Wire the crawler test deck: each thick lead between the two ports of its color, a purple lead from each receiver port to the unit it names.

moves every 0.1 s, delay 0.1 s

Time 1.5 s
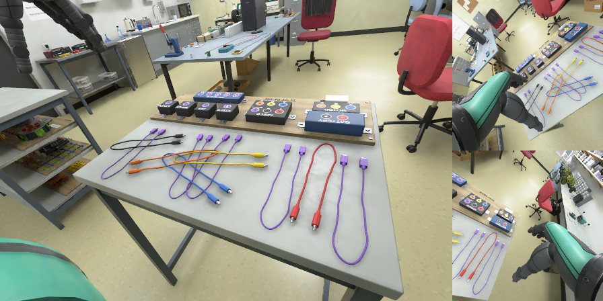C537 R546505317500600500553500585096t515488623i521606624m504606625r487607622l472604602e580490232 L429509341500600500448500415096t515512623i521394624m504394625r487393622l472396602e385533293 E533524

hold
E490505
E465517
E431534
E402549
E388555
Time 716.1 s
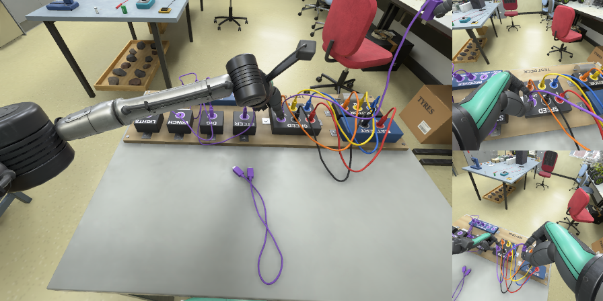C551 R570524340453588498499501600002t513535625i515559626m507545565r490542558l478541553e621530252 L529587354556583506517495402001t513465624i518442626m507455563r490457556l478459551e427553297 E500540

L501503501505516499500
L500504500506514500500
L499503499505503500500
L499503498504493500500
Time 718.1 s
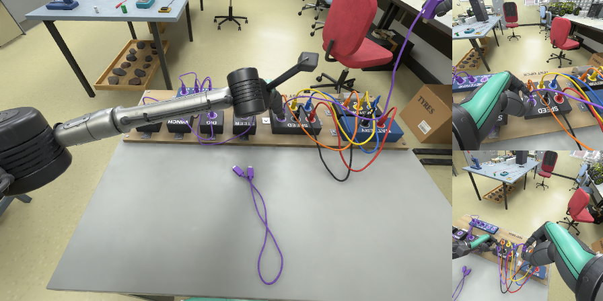C551 R570524340453588498499501600002t513535625i515559626m507545565r490542558l478541553e621530252 L530587353557581513516505401002t514465624i517442626m507455563r490457556l478459551e425555296 E500540

L500506502499503500500
L500507501499499500500
hold
hold
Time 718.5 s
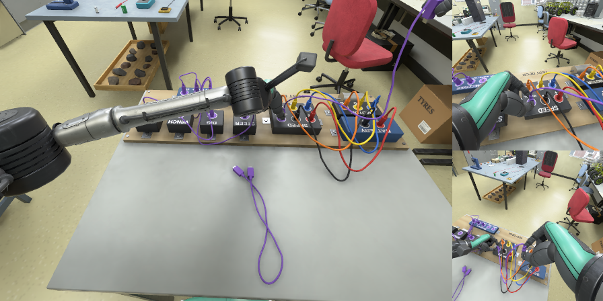C551 R570524340453588498499501600002t513535625i515559626m507545565r490542558l478541553e621530252 L530587354557581512513505401002t514465624i516442626m507455563r490457556l478459551e425555296 E500540

hold
L500505501t502486496i502514495
L500503500t501494498i500506497m500500502r500502503l500501501
L500502500500501501500t501502500i499498499m500501506r500504505l501502506
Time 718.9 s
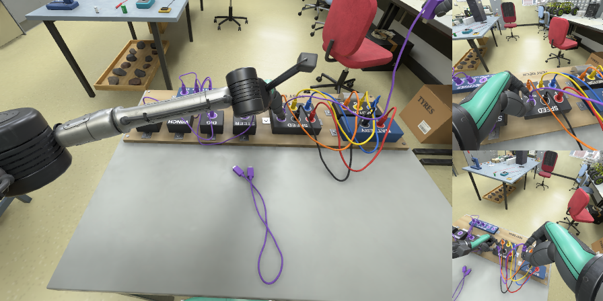C551 R570524340453588498499501600002t513535625i515559626m507545565r490542558l478541553e621530252 L530587354557581512513505401002t515465624i516442626m507455563r490457556l478459551e425555296 E500540

L500501501500504500500t501505500i499495500m500501506r500502505l501502507
L500500501500506500500i499494500l500501506e495495500
L500498501500506501500t500504500m500500502r500500502
L502495500499504509500t500501500i500498500m500500502r500500502l500500502
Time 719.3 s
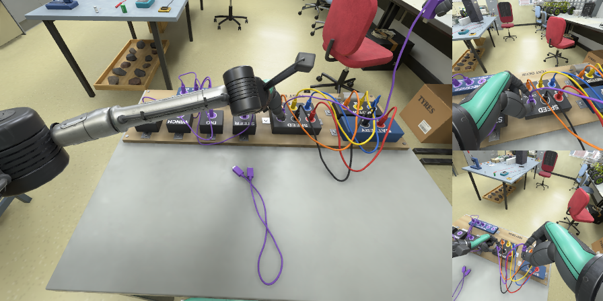C551 R570524340453588498499502600002t513535625i515559626m507545565r490542558l478541553e621530251 L530587353557582509509505401008t515469624i515438625m507456569r490460562l479461558e424554295 E500540

L504493500498502516500m500500502r500500502
L506491500497502521500i500501500m500500502r500500502
L506492500497501523500i500501500m500500502r500500502
L506492500497501523500r500500502
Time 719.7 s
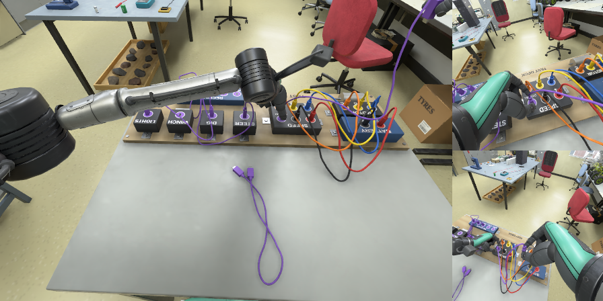C551 R570524340453588498499501600002t513535625i515559626m507545565r490542558l478541553e621530251 L530585354542591505504504400010t515471624i515436625m507456571r490460564l478461560e430547298 E500540

L506492500498500523500m499500502e537474503
L505492500498500522500
L505492500498500521500
L504496499498501514500
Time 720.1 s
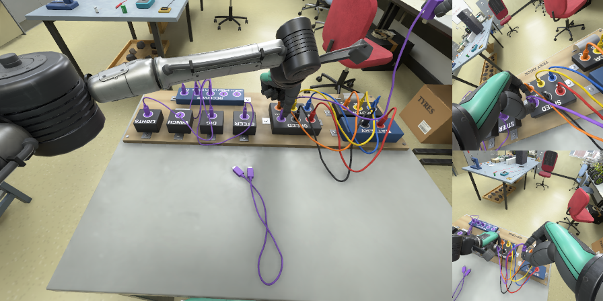C551 R570524340453588498499501600002t513535625i515559626m507545565r490542558l478541553e621530251 L531583354515599502502501400009t515471624i515436625m506456573r490460566l479461560e445538300 E500540

Rt502511497i502491498
hold
L499499500
hold
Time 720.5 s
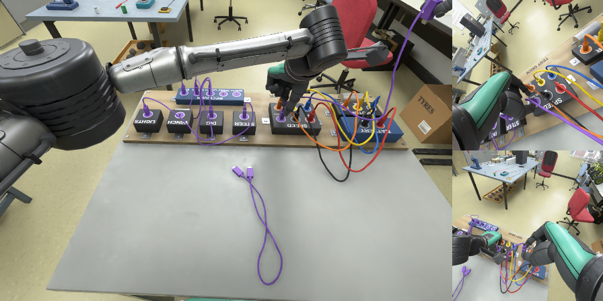C551 R570524340453588498499501600001t514536625i516560627m507545565r490542558l478541553e621530251 L532582354499600499501499400009t515471624i515436625m506456574r490460566l479461560e452535299 E500540

hold
hold
hold
L498500500t500495500i500505500
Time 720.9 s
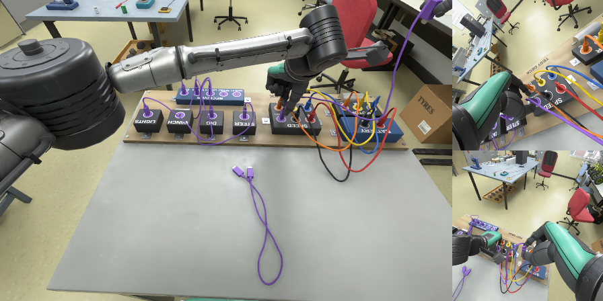C551 R570524340453588498499501600001t514536625i516560627m507545565r490542558l478541553e621530251 L532582354500600500501500400009t515471624i515436625m506456574r490460566l479461560e452535299 E500540

hold
L498500500t500495500i501505500
Lt500495500i501504500
L499502500t500495499i501505499r500500499l500500499
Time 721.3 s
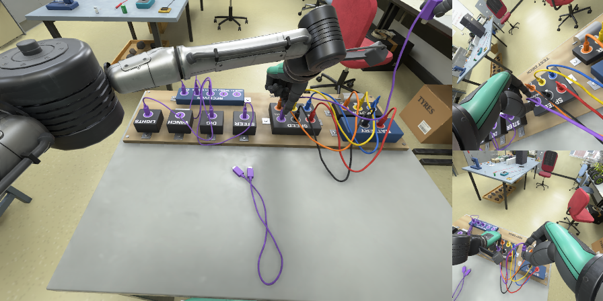C551 R570524340453588498499501600001t514536625i516560627m507545565r490542558l478541553e621530251 L531582354500600500501500400002t515466624i516441626m506456574r490460566l479461560e451535300 E500540

L500503500t500499500i500502500r500501500l501500500
L500505500t500496499i500505499r500500499
L500506500t500492497i501509497m501500497r500499498l500500498
Lt500494498i501506498r500500497l500500497
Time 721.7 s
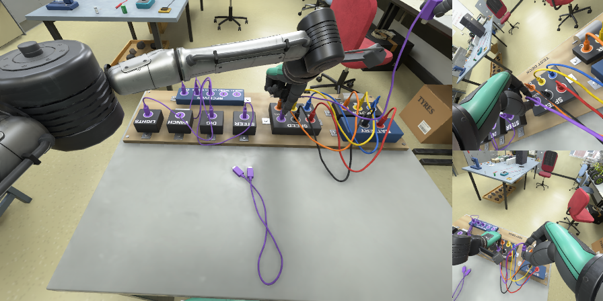C551 R570524340453588498499501600001t514536625i516560627m507545565r490542558l478541553e621530251 L531583354500600500501500400000t515463624i516444625m506456574r490460566l479461560e451536300 E500540

Lt500494498m500500497r500500497
Li501506498m500500497r500500497l501499497
Lt501493498m500500497r500500497
Lt501492498i501507498m500500497r500500497l501499498
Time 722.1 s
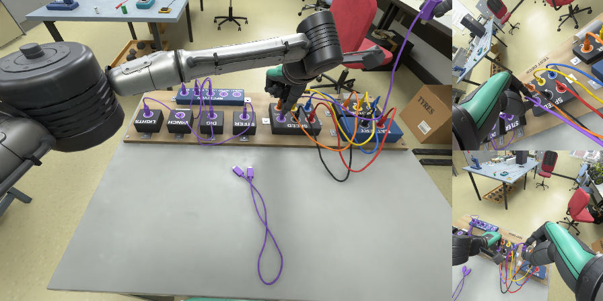C551 R570524340453588498499501600001t514536625i516560627m507545565r490542558l478541553e621530251 L531583354500600500501500400000t515462624i517445625m506456570r490460562l479461556e451536300 E500540

Lm500500497r500500497l500500498
Lm500500497l500500498
Lt501494498i501506498m500500497r500499498
Lt501490497i502510496l500499499
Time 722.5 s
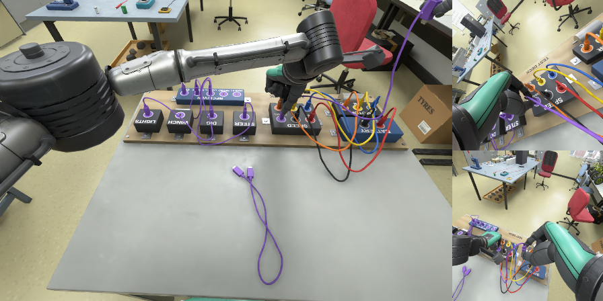C551 R570524340453588498499501600001t514536625i516560627m507545565r490542558l478541553e621530251 L531583354500600500501500400000t515462624i516445625m506456566r490460559l479460553e451536300 E500540

Rt503509497i501489496 L500504500t502483494i503516493r500498499
Lt502481493i503519492l500499499
L501504499m500499499r499499499
L501505499r499499499
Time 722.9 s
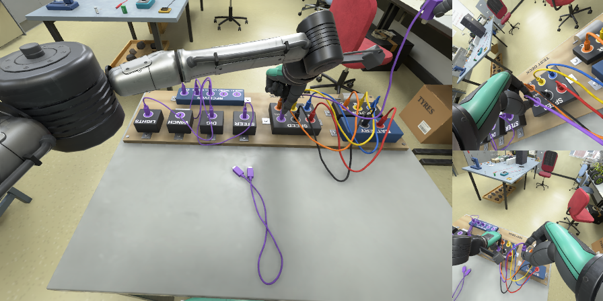C551 R570524340453588498499501600002t514535625i516559627m507545565r490542558l478541553e621530251 L531583354500600500501500400000t515461624i518446625m506456564r490458557l478459552e451536300 E500540

Lt502482493m500500499l500500499
Lm500500499r500499499
hold
L500506499
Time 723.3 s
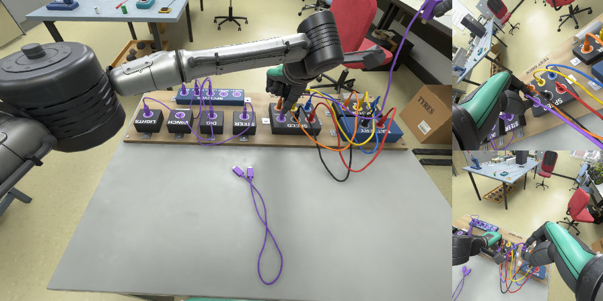C551 R570524340453588498499501600002t515535625i516559626m507545565r490542558l478541553e621530252 L532583355500600500501500400000t515460624i519447625m506455563r490457556l478459551e451536300 E500540

hold
hold
hold
L500507498
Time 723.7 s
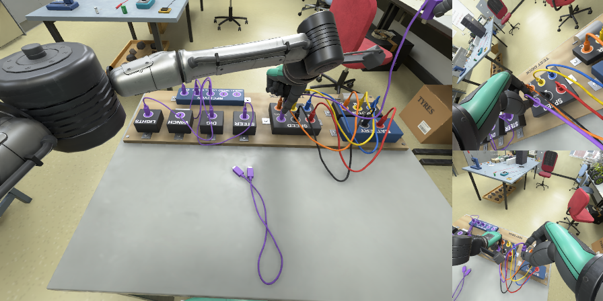C551 R570524340453588498499501600002t515535625i516559626m507545565r490542558l478541553e621530252 L532583355500600500501500400000t515460624i519447625m506455563r490457556l478459551e451536300 E500540

L500508498
Rt501510497i501491497 L499510497
L499510497
L499510497
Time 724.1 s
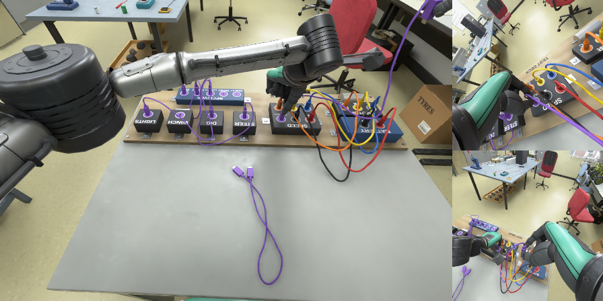C551 R570524340453588498499501600002t515535625i516559626m507545565r490542558l478541553e621530251 L532584354500600501501501400000t515460624i519447625m506455563r490457556l478459551e451537300 E500540

L499512497
L499513497
L499514497
hold
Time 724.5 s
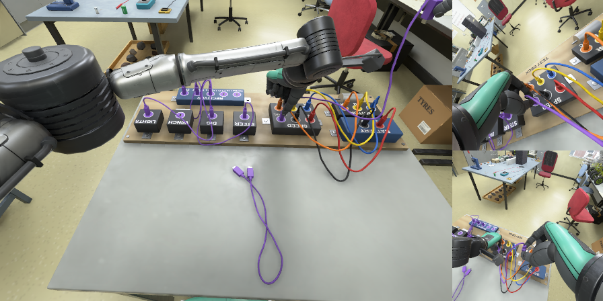C551 R570524340453588498499501600002t514535625i516560626m507545565r490542558l478541553e621530252 L532584354500600502501502400000t515460624i519447625m506455563r490457556l478459551e451537300 E500540

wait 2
L500510499t502485494i500517492m500500501
L500505500t501496497i499507496m500501505r500502504l500501501
L501502500t500508500i496493499m500502508r500504506l501502505
Rt500510497 L500497503t501516502i494480503m500500506r500502505l501502508
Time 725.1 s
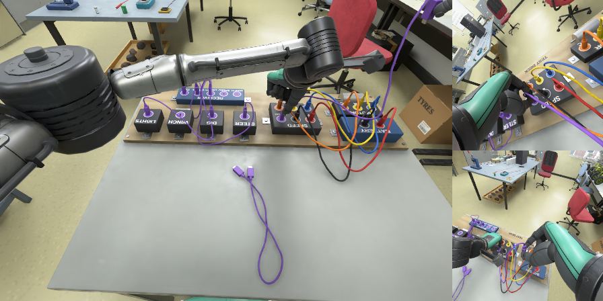C551 R570524340453588498499501600002t514535625i516560626m507545565r490542558l478541553e621530252 L532584353500600500501500400000t514458622i521453622m506456566r490458558l478459552e451537300 E500540

L499496503t501515502i496480503m500500506r500500503
L498495501i497484502m500500504r500500502
L496491499t500503500i498496500m500500502r500500502
L494485499i499501500m500500501r500500502l500500501e494490501
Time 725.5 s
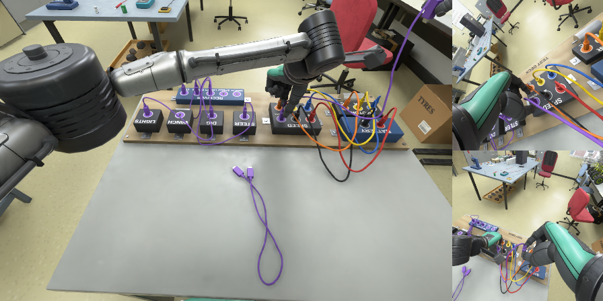C551 R570524340453588498499501600002t513536624i516560626m507545565r490542558l478541553e621530251 L532583354500600500501500400015t515473624i516431625m506456573r490460563l479461559e452536299 E500540

L490476500t500499500r500500502e492486502
L486468501i500502500r500500502e487484501
L481461500500501501500e484482501
L474456500501502503500
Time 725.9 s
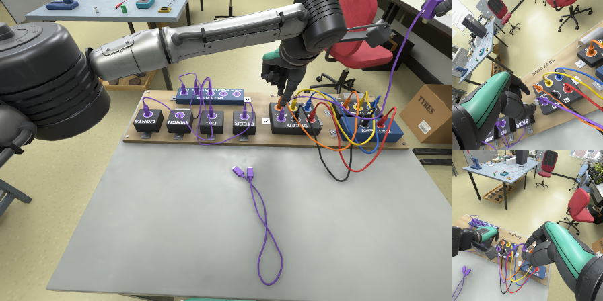C551 R570524340453588498499501600001t513536624i516560626m507545565r490542558l478541553e621530251 L527573354500600500501500400013t515473624i515433625m506456574r490460565l478461560e448532300 E500540

L463460499503507509500
R499500500 L453468499506512514500
R492501499 L446481498508517520500e456484495
R482502498 L445490497509519523500e454487492
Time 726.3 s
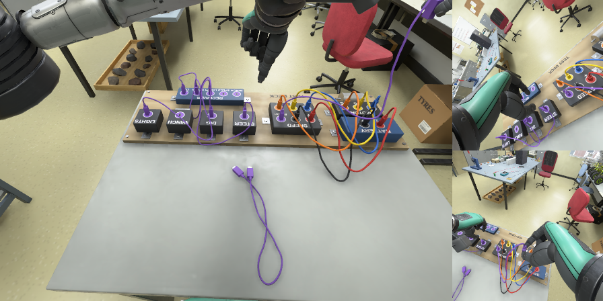C551 R570524340453588498499501600001t513536624i516560626m507545565r490542558l478541553e621530251 L511558354487599507489505401013t515473624i515433625m506456574r490460566l478461560e437524299 E500540

R472503497 L445495497509520524500e454489489
R464505497 L446496497509520524500e454491486
R454506496500500501500 L445496497509520524500e450492481
R447508495 L445497497509520524500e449495477
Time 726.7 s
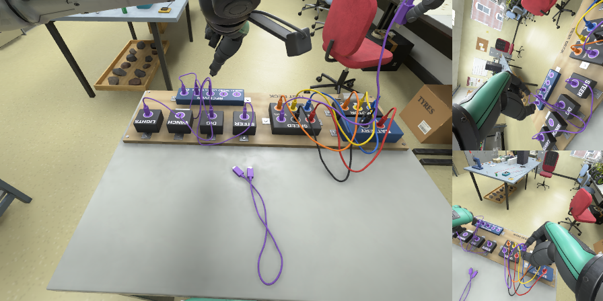C551 R558526339453588498499501600001t513536624i516560626m507545565r490542558l478541553e620530254 L488555353460588527460509409013t515473624i515433625m506456574r490460566l478461560e418520295 E500540

R443508495500501502500 L444496497509520523500e449496472
R442510497500501502500 L444497497509519523500
R442514500500501503500 L446497497508516519500
R443517503500501503500 L451497498506512515500
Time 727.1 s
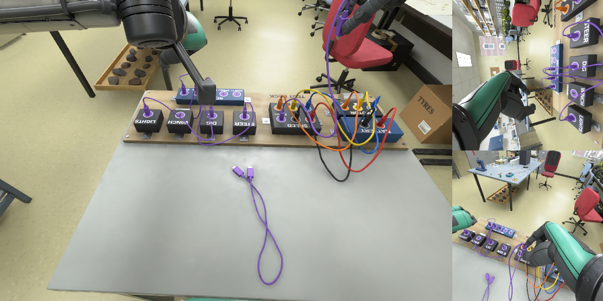C551 R535529337451587499500502600001t513536624i516560626m507545565r490542558l478541553e617530262 L466553353446567550434503425013t515473624i515433625m506456574r490460566l478461560e398518284 E500540

R445522507500501503500 L459497498503508510500
R447525510500501503500e478504530 L467497499501504506500
R449527512500501503500t502511497i501490497 L476497500500502502500
R451527514t503512497i502488497m500500499r500501499l500500499 L484498500
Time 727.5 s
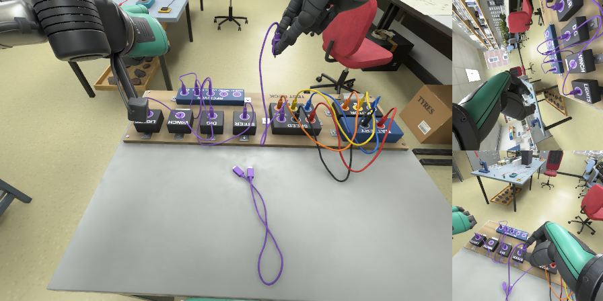C551 R513539339448586499501502600001t513536624i516560626m507545565r490542558l478541553e608532274 L450552352444558559427498432013t515473624i515433625m506456574r490460566l478461560e384521272 E500540

R454530520500501502500t502514496i502487496m500500498 L493500500500500500500
R459530528500501503500t502515495i502485495r500501498 L498500500
R470531537500501503500t502516494i502483494l500500499
R481530545500502503500t503517494i503482494m500500499e476511517
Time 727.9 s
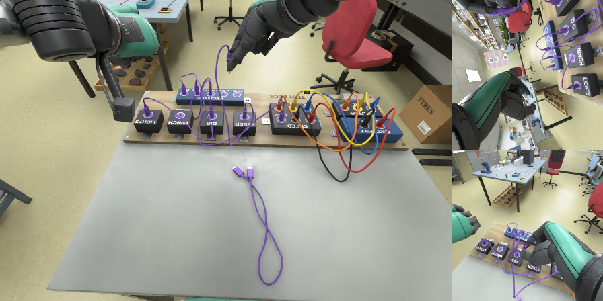C551 R495550348446584499502503600001t513536625i515560626m507545564r490543557l478541552e597536286 L447552352444558559426498432013t515473624i515433625m506456574r490460566l478461560e382522268 E500540

R491529551
R497528553501502502500
R501529553501501502500
R505531551501501502500
